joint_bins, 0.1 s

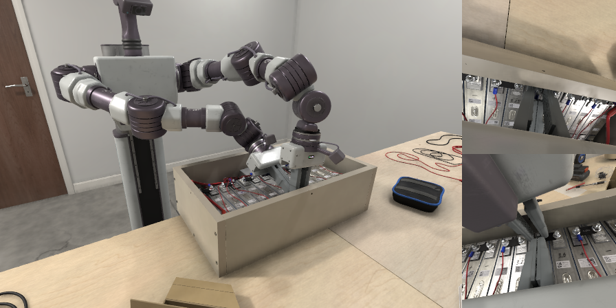R joints 77 -23 -87 51 -42 -67 -54, 669 235 108, 87 5 -49, 6 -100 0, 0. L joints 103 13 -129 37 -70 41 -60, 684 235 104, 6 -13 -99, 1 -99 13, 16. Torso joints 651. Camera 1075 -174 443, -81 46 -38, 49 87 -1

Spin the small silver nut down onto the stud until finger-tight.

128 128 128 128 128 128 128 0 128 129 129 129 128 127 128 39 128
